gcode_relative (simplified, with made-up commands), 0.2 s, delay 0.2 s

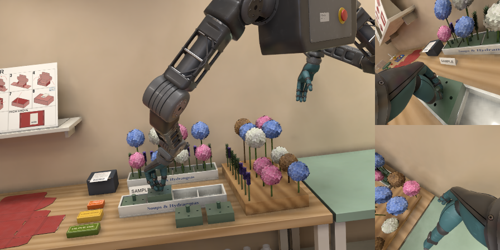R 249 -395 340, -25 49 -83, 77 -43 -48, 96, tips 15 -12 123, 21 106 124, 4 106 125, -13 107 122. L 490 275 85, 5 -2 -100, -97 -23 -4, 3, tips 15 -36 124, 24 -57 126, 6 -52 125, -10 -43 56. Base. Camera -634 1067 617, 74 -64 -21, -67 -74 -11

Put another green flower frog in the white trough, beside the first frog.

T2 G91 G1 X1.7 Y2.9 Z-1.0 A0.0 B0.0 C0.0 S0.0
